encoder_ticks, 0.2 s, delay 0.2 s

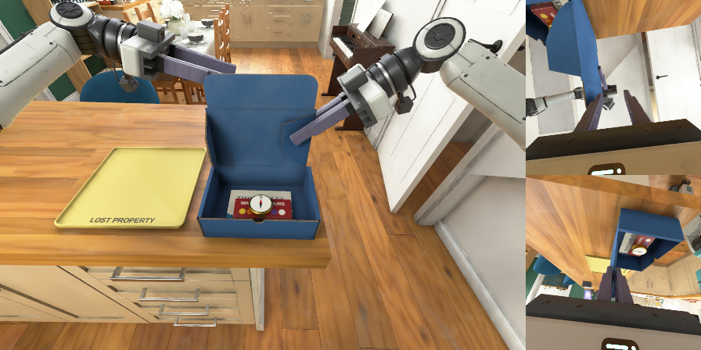R joints 77 40 -61 82 115 -77 -51, 534 -72 164, 1 76 -64, -100 0 -1, 8. L joints 84 34 -63 59 140 -76 -67, 590 68 265, -1 -96 -29, 100 -1 0, 50. Torso joints 393. Base. Head 0 45. Camera 151 0 429, 71 0 -71, 0 -100 0
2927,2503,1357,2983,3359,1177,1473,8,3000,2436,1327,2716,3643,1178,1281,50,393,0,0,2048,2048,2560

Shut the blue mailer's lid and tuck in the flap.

2930,2504,1358,2985,3359,1176,1479,0,2993,2456,1310,2875,3651,1306,1352,50,390,0,0,2048,2047,2560
